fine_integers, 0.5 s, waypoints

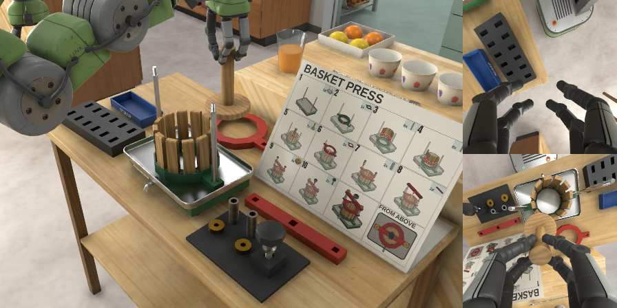R 613 -90 321, 0 0 -100, 25 97 0, 6, tips 18 -11 147, 18 11 146, -18 11 146, -18 -11 146. L 395 387 221, -1 0 -100, -92 39 0, 53, tips 18 34 147, 18 -34 147, -18 -18 147, -18 19 147. Base. Camera -6 -782 728, 55 60 -58, 74 -67 1
61328,-8994,32080,-4000,-31150,59,645,1817,-1105,14682,1842,1139,14607,-1842,1143,14615,-1842,-1104,14627,39525,38747,22051,17338,-26101,-8,5263,1847,3430,14666,1842,-3433,14665,-1842,-1816,14693,-1842,1857,14712,0,0,0

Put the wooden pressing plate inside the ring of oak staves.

54269,-2909,30573,-2189,-31235,81,519,1881,-997,14644,1842,1074,14579,-1842,1043,14577,-1842,-971,14626,39514,38734,22078,17346,-26114,-13,5313,1847,3432,14664,1842,-3488,14656,-1842,-1787,14684,-1842,1846,14703,10,2,1
